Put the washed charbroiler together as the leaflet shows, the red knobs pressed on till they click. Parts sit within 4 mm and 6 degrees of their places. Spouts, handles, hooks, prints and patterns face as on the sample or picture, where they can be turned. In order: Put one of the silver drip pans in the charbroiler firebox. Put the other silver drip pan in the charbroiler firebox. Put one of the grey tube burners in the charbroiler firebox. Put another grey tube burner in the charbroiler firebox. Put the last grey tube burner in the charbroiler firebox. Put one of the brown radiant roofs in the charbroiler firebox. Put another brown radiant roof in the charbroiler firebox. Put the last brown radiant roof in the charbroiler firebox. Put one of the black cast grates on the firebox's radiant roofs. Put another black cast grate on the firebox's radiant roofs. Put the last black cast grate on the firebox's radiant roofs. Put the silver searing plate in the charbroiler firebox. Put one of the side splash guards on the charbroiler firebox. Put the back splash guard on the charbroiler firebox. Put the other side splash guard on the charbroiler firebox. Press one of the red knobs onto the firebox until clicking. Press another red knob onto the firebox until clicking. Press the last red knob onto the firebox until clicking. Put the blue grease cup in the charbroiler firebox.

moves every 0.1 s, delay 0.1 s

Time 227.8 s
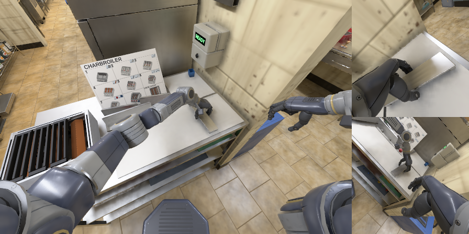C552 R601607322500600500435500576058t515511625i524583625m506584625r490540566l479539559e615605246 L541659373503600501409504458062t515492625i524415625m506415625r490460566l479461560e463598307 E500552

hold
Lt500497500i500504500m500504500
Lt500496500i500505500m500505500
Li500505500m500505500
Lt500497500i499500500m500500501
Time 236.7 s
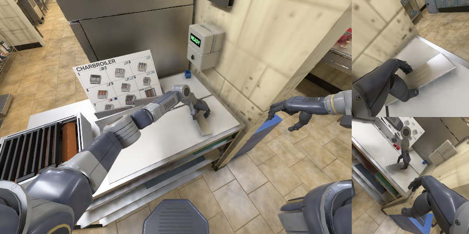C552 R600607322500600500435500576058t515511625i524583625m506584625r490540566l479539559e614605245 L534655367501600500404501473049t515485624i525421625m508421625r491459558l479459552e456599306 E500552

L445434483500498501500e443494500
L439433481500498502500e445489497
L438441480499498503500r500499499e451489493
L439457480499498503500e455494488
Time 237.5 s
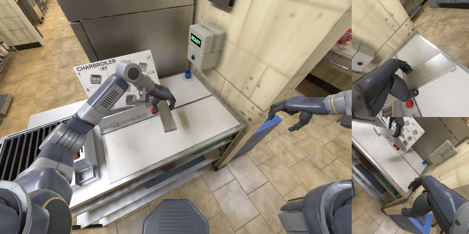C552 R601607322500600500435500576058t515511625i524583625m506584625r490540566l479539559e615605246 L483622352493600500406494466049t515485624i525422625m508421625r490458556l478458551e413599297 E500552

L438496480499498502500e469505468
L438496480499498502500t509441470r500499499e472505467
L438496481499498503500e475503468
L438497481499498503500e478502468
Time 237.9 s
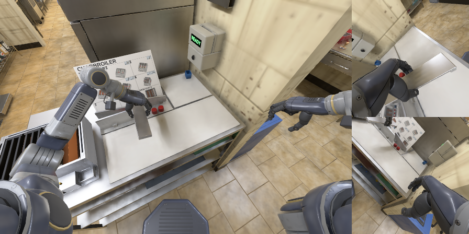C552 R601607322500600500435500576058t515511625i524583625m506584625r490540566l479539559e616605246 L456622344490599499408490463049t516485624i525421625m508421625r490457556l478458551e399603283 E500552

L438496481499498503500e480500468
L438496481499498503500e482498469
L439496481499498503500e485497471
L439496481499498503500e486496472
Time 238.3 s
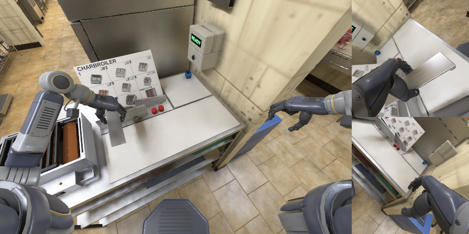C552 R601607322500600500435500576058t515511625i524583625m506584625r490540566l479539559e616605246 L429622336486599498409486460049t517485625i525421625m508422625r490457556l478458551e391604268 E500552

L439497481499498503500e487494474
L440497481499498503500e489493477
L440496481499497503500e486485476
L445497482499498503500e485480477
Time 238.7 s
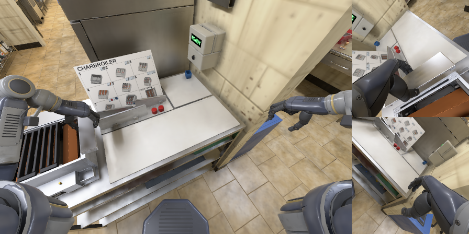C552 R601607322500600500435500576058t515511625i524583625m506584625r490540566l479539559e616605246 L402623328482598496411482457049t517485625i525421625m508421625r490457556l478458551e386602256 E500552

L453500484500498503500e489484482
L467503489e495493489
L483505494e499499496
L495504497499500501500e501501499
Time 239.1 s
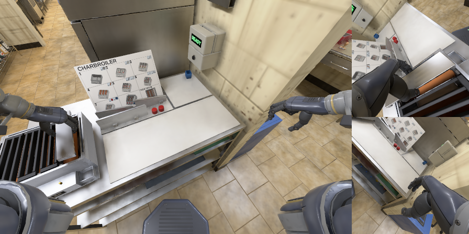C552 R601607323500600500435500576058t515511625i524583625m506584625r490540566l479539559e616605247 L383625323479598495413479455049t518485625i525421625m508422625r490457556l478458551e382596248 E500552

L500501498
Lt505441471
hold
hold
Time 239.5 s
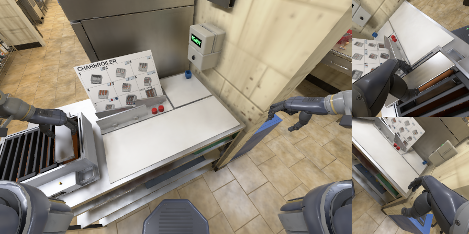C552 R601607323500600500435500576058t515511625i524583625m506584625r490540566l479539559e616605246 L382627322479597494413478455049t517485625i525421625m508422625r490457556l478458551e382597247 E500552

hold
hold
hold
L503496499
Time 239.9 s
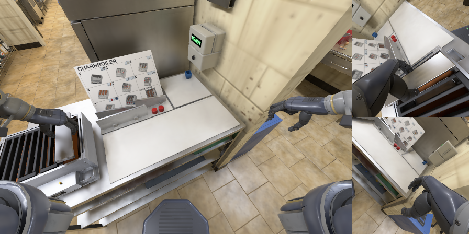C552 R601607323500600500435500576058t515511625i524583625m506584625r490540566l479539559e616605246 L382627322479597494413478455049t517485625i525421625m508421625r490457556l478458551e382597247 E500552

L504495500
hold
hold
hold
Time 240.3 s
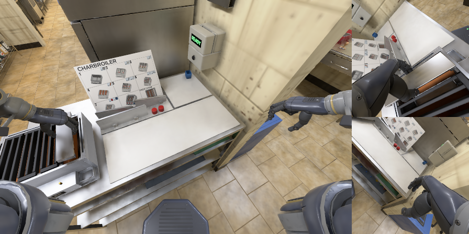C552 R601607323500600500435500576058t515511625i524583625m506584625r490540566l479539559e616605246 L383626323478597494413478455049t517485625i525421625m508421625r490457556l478458551e382597247 E500552

hold
L503497498
L503497499500500501500
L503497499
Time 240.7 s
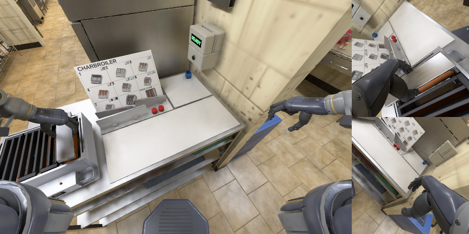C552 R601607323500600500435500576058t515511625i524583625m506584625r490540566l479539559e616605246 L383627323478597494413478455049t517485625i525421625m508421625r490457556l478458551e382597247 E500552

L502498499
L502501498
L501501498
L501500498
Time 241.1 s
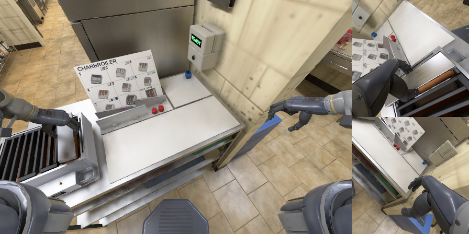C552 R601607323500600500435500576058t515511625i524583625m506584625r490540566l479539559e616605246 L383628323478597494413477455049t517485625i525421625m508421625r490457556l478458551e382598247 E500552

L503498496
L505498494499500500500
L504500496497500499500
L502503500496500498500
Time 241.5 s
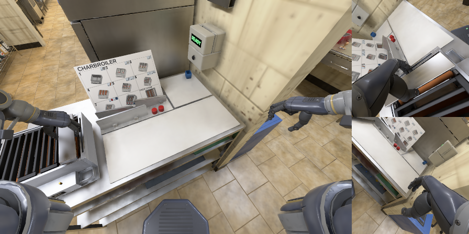C552 R601607323500600500435500576058t515511625i524583625m506584625r490540566l479539559e616605246 L384629322478597493413477455049t516485625i524421625m507421625r490457556l478458551e383599246 E500552

L504502502497501498500
L506499502
L504499500502500495500
L501500499505500490500
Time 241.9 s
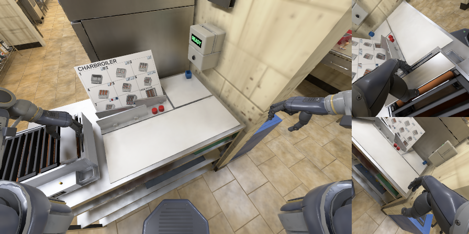C552 R601607323500600500435500576058t515511625i524583625m506584625r490540566l479539559e616605246 L385631323481598490413478456049t517486625i524422625m507423625r490457556l478458551e383599249 E500552

L500501499506501488500t505440470i497532490m498530488
L500500499506501489500e502505496
L500500499505500492500
L501499499504500494500
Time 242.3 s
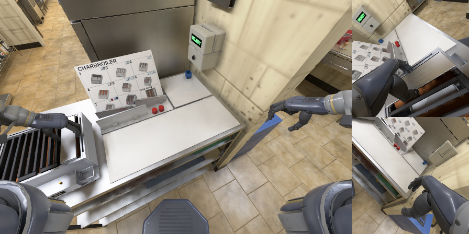C552 R601607323500600500435500576058t515511625i524583625m506584625r490540566l479539559e616604247 L384632322497600498411497455049t516486625i526423625m508423625r490457556l478458551e385602247 E500552

hold
hold
hold
L501496499500500500500
hold
